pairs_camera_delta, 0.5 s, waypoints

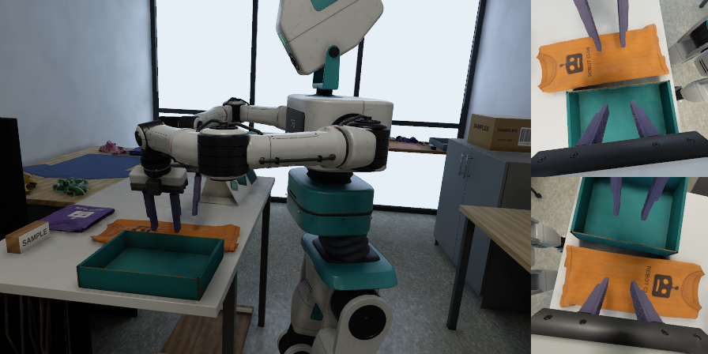R -246 103 1168, -7 100 1, -99 -7 8, 50. L -261 128 1005, -1 87 50, 99 6 -8, 50. Base. Camera 480, 4 -97 -24

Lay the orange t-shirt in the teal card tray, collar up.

R: position x=-37 y=-10 z=+75 rotation rx=-2.6 ry=-0.7 rz=-0.1 | L: position x=-30 y=-5 z=+88 rotation rx=+0.0 ry=-0.5 rz=-0.1 | base forward=+0 left=+0 turn_left=+0.0
